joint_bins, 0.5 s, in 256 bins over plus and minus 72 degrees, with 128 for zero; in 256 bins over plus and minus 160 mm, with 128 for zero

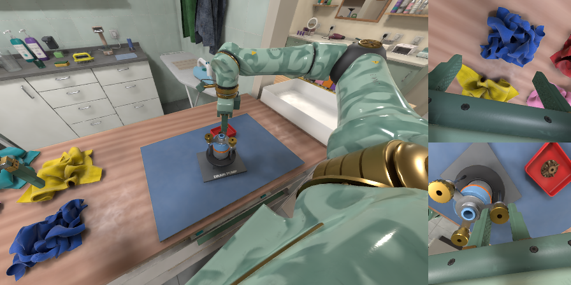R joints 122 68 -113 114 -115 105 -33, 426 -344 181, -1 0 -100, 69 -72 0, 27. L joints 108 41 -95 91 135 -112 87, 525 222 206, 0 0 -100, 0 100 0, 110. Torso joints 327. Base. Head -40 46. Camera 132 -52 514, 54 -44 -72, -64 -77 0

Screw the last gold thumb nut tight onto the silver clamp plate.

122 129 136 128 125 131 233 1 128 128 128 128 128 128 128 255 127 128 128 128 128 128
